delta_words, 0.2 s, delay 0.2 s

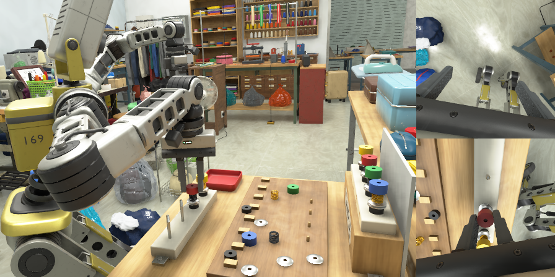R -52 303 693, 0 100 0, -100 0 4, 26. L -118 165 1263, 0 100 0, 38 0 -92, 110. Base. Camera 377, -2 27 96, 100 6 0

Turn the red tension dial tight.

R up 1 near 1 cw 52 close 26 L right 0 B500500500
